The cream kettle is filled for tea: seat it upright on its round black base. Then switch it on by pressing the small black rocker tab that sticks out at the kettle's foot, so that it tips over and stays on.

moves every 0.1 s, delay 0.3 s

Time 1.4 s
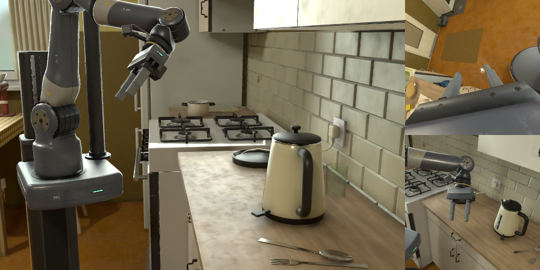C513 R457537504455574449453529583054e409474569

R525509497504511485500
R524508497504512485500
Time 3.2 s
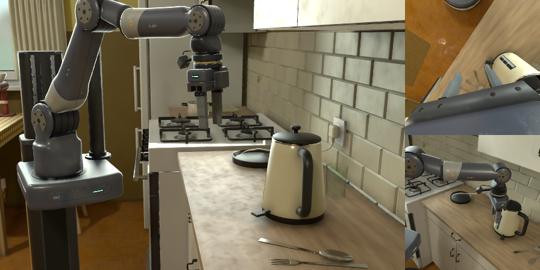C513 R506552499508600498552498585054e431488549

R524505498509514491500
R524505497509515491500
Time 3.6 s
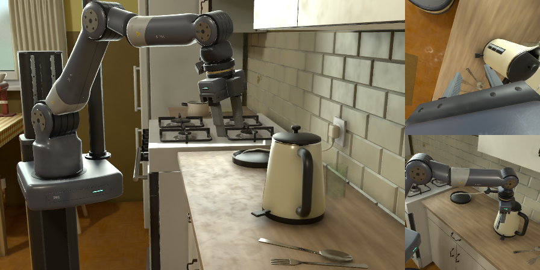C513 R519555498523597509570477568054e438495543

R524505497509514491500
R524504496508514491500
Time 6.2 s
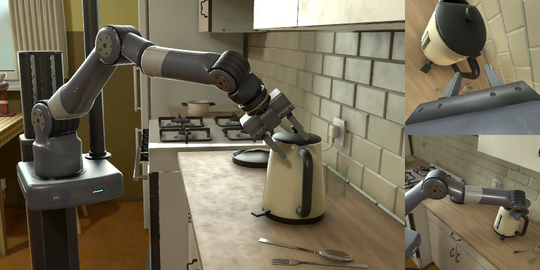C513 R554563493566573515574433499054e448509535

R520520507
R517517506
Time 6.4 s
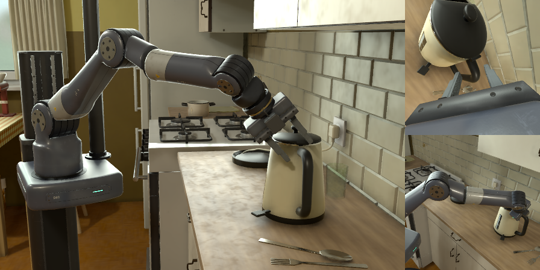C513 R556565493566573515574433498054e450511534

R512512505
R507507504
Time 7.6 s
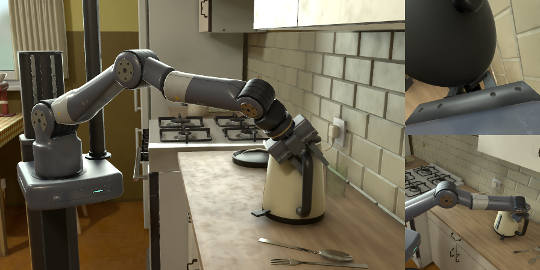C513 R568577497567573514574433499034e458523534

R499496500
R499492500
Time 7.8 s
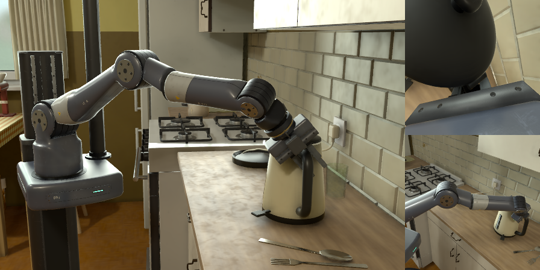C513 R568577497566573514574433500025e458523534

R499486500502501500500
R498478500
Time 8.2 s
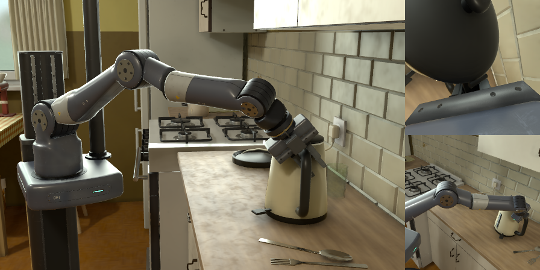C513 R568577497566574513574433500024e458523535

R497478500
R497484501503501500500
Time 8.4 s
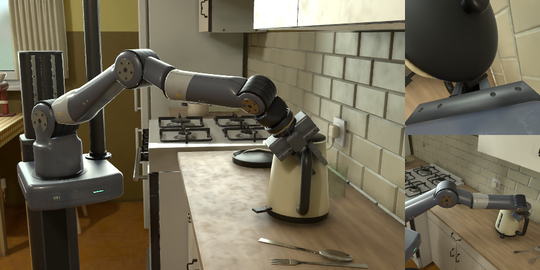C513 R568574496566574512574433500024e458522535

hold
R497495502503500500500
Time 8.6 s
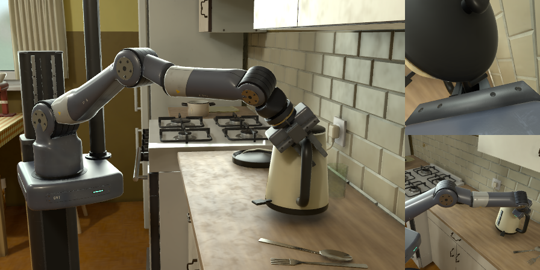C513 R568570497567573514574433500024e458522535

hold
R496495501504500500500
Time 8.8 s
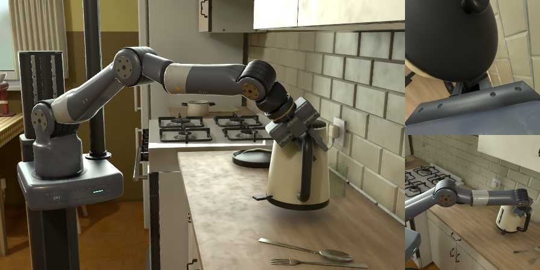C513 R568567497567573513574433499023e457521535

R496495502505500501500
hold
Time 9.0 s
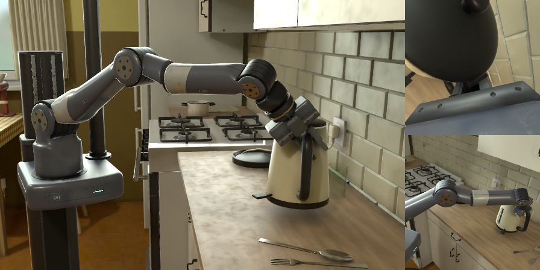C513 R568567497567573513574432500023e457521535

R497495501
hold
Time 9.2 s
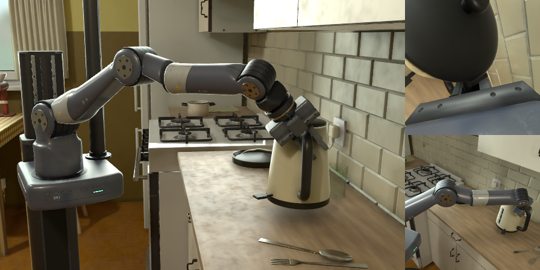C513 R568567497567573514574432499023e457521535

hold
R496495502504500501500
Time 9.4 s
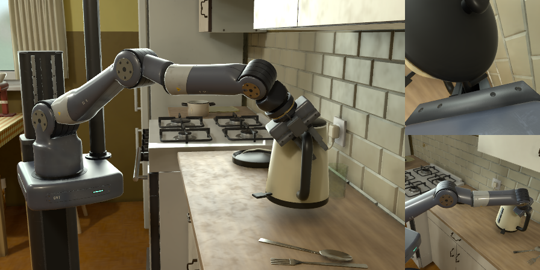C513 R568567497567573515574433498023e458522534

hold
R496496502503500500500
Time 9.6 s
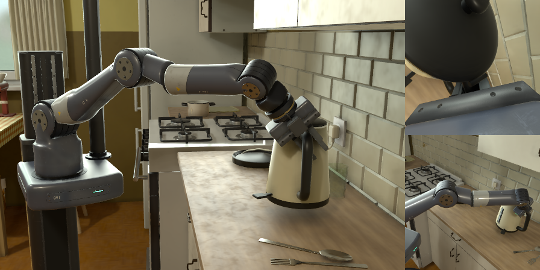C513 R568567497567573514574433499023e457522534

hold
R496495502
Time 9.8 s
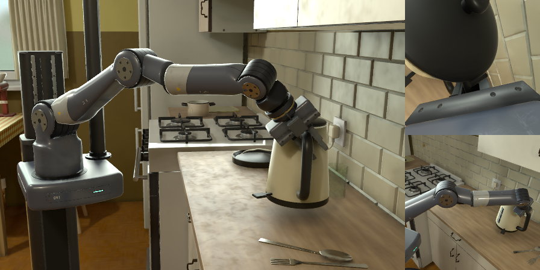C513 R568567497566573515574433498023e458522534

hold
R496495503
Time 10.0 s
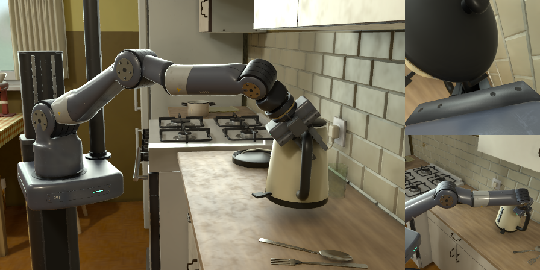C513 R568567497567573515574433498023e457522534

R495493507
R494490513
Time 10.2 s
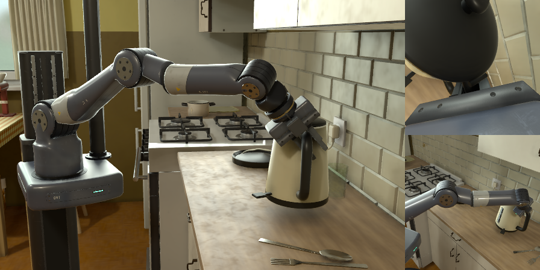C513 R568567497567573515574433498023e457522534

R494488520
R493485528502501500500
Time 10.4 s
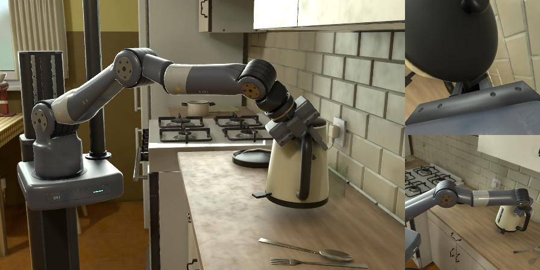C513 R568567497567573515574433498023e457522535

R492482536
R491482543
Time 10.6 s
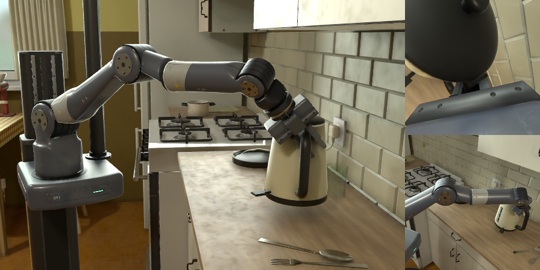C513 R567566499567573515574433498023e456518536

R491483546503501501500
R491486548
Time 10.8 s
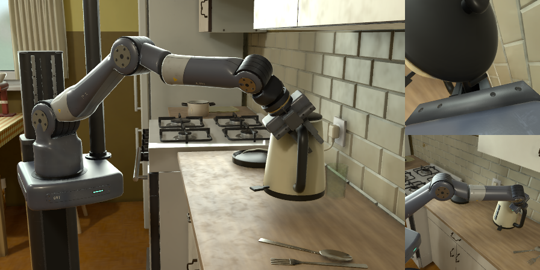C513 R567564505567573514573432498023e454512540

R491488549
R491492548503500501500
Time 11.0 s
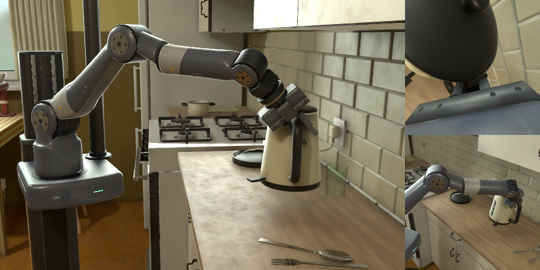C513 R565560516567573513573432498023e450502548

R492494548503501501500
R491495549503501501500
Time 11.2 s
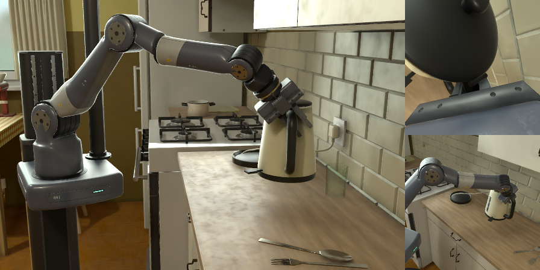C513 R564558524568572512573432497023e449499552

R492495549
R492495549503500501500
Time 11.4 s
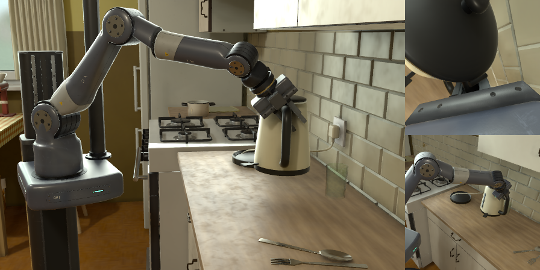C513 R563558537568572512573432496023e445494560

R492495549503501501500
R491495549
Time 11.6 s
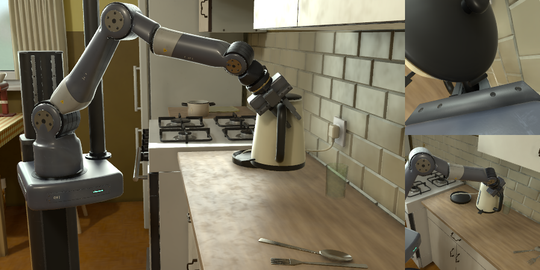C513 R562558548568572511573432496023e443491565

R491495550
R492496548503501501500
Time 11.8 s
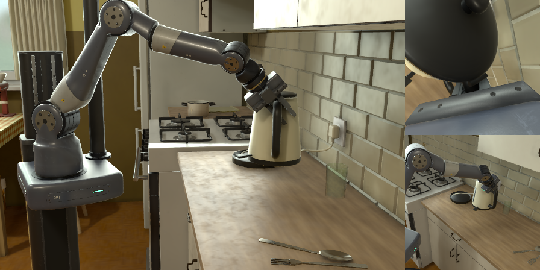C513 R561558559568572511573432495023e441489569

R493497548
R492498548
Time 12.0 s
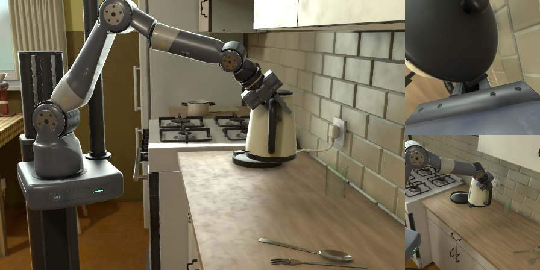C513 R560557567568572511573432494023e440488572

R492498549503501501500
R492499547
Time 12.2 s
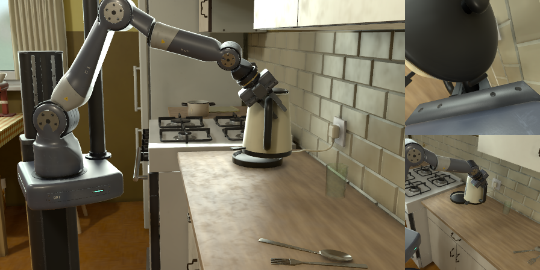C513 R558558580568572510573432494023e439486578

R493501545
R493502538
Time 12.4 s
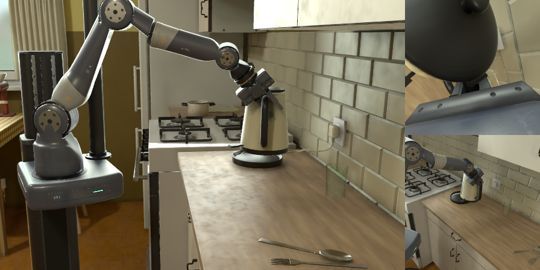C513 R557558591568573510573432493023e438486582

R494500531503501500500
R495499522
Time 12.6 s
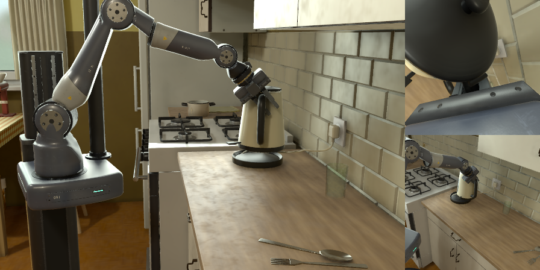C513 R556559601568572509573432493023e438486586

R496498515
R497497508
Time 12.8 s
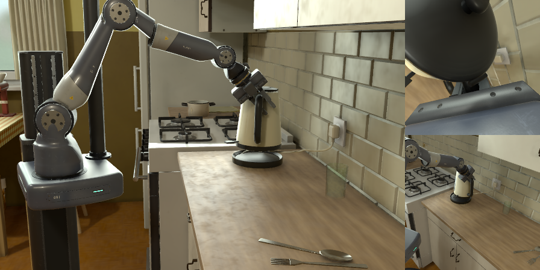C513 R556560609568573509573432493023e438487589

hold
R497496501
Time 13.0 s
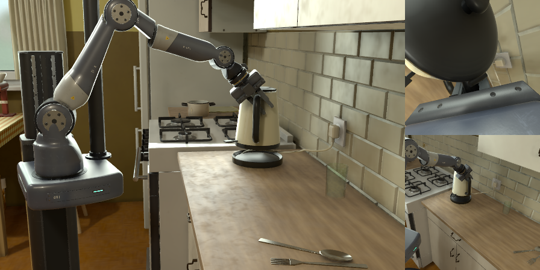C513 R555561613569572508573432492023e438487590

hold
hold
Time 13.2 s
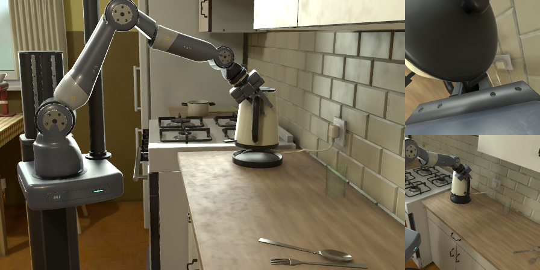C513 R555561614568572508573432492023e438487591

hold
R498496500
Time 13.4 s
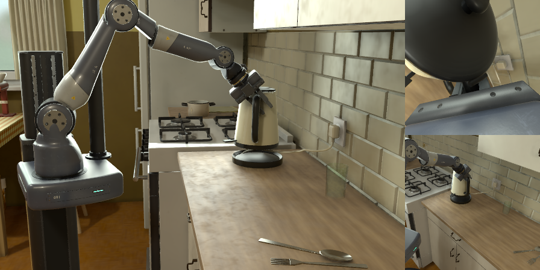C513 R555561615568572509573432492023e438487591

R499496499
hold
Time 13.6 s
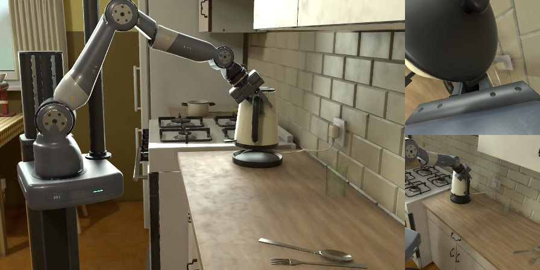C513 R555561615568572509573432492023e438487591

R498496500
hold
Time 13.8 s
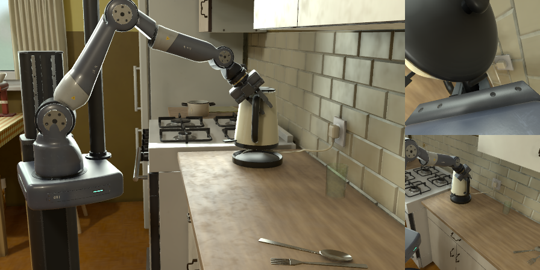C513 R555561614568572509573432492023e438487591

hold
R498499501
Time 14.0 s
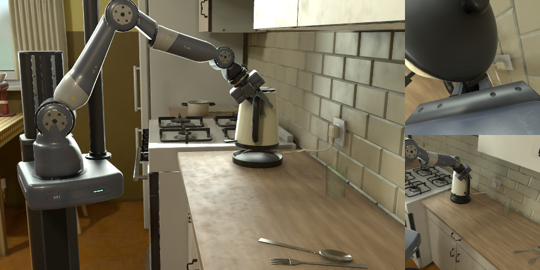C513 R555561614568572509573432492023e439487591

R499502502
R499508501504500499500
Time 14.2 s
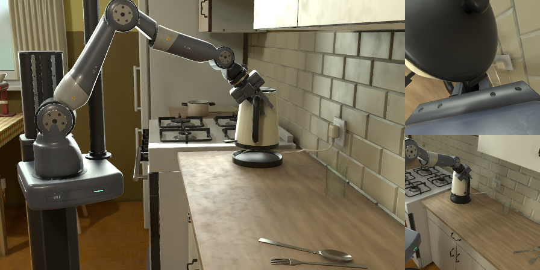C513 R555561614568572509573432492023e439487591

R498511500505500498500
R495512498505500498500
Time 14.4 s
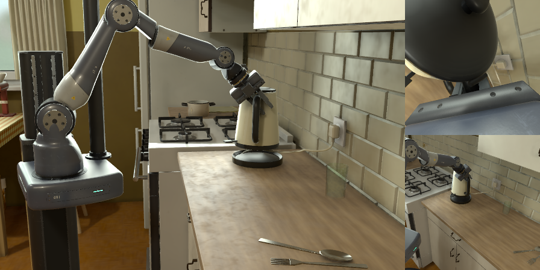C513 R555562614569572509573432492023e439488591

R494511497505500499500
R494509497505500499500
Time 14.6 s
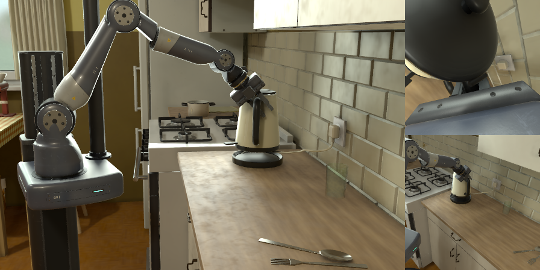C513 R556565615570571510572431491023e440488591

R495507498505500499500
R495503499
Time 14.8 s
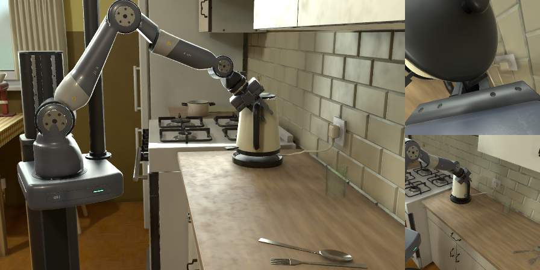C513 R556568614571570510570430490023e440489591

R496502500503500500500
hold
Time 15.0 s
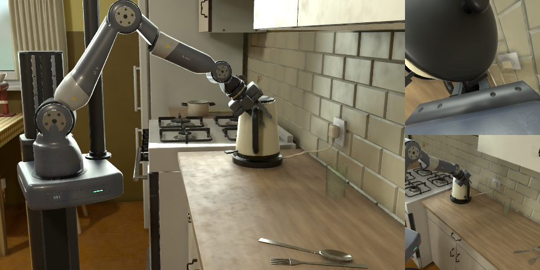C513 R555571613572568512569429488023e441489590

hold
hold
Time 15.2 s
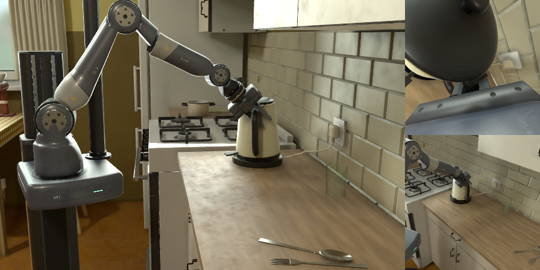C513 R554572613573567513568428487023e441489590

R498502502499500501527
hold
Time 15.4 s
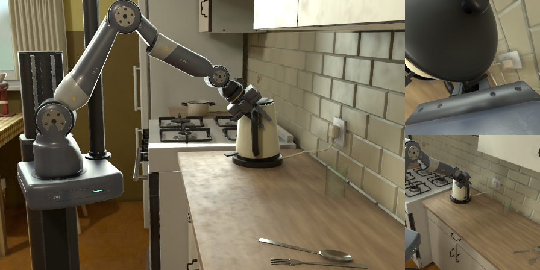C513 R554572613573567513568428487023e441489590

R498503502
hold
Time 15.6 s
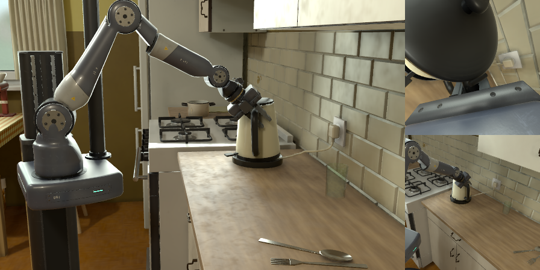C513 R554572613573567513568428487023e441489590

hold
hold
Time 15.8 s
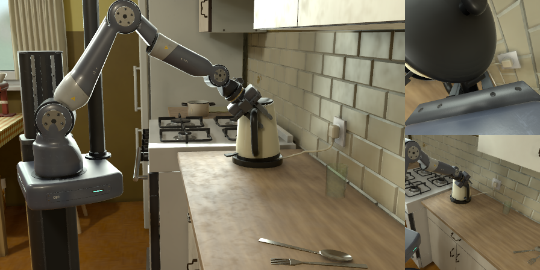C513 R555571613574566512567427488036e441489590

R494504501
R491501500
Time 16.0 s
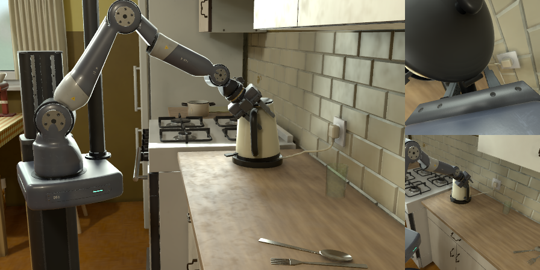C513 R555571612574566512567427487049e441489590

R485494498
R478484494
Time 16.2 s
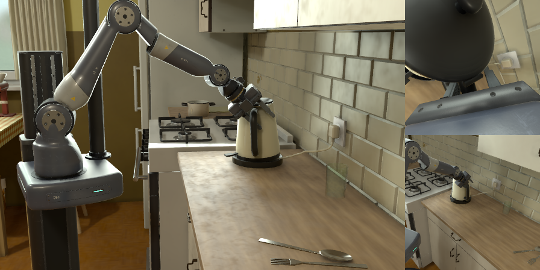C513 R555571612574566512567427487050e441489590

R474480489501500502500
R474482482502501503500
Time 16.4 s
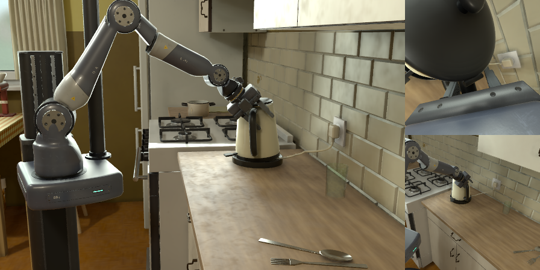C513 R554571612573567512568428487050e440488590

R479490475505503505500
R486499469508504508500
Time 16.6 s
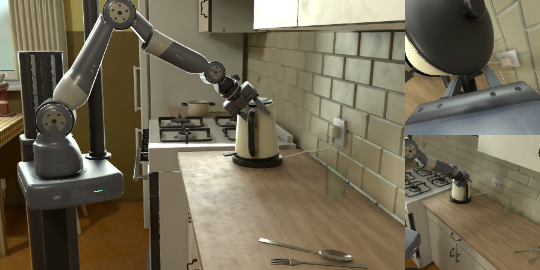C513 R550568612573567513568428487050e436485589

R490507468510505510500
R489514474512507511500
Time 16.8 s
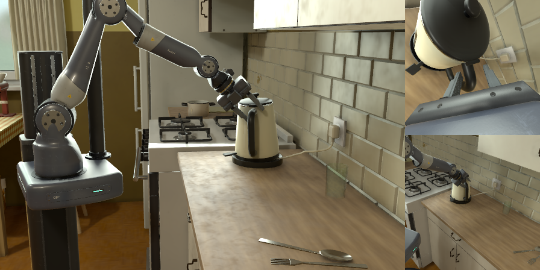C513 R544564608572568513569429486050e430482587

R484520487512507511460
R478524503512507511460
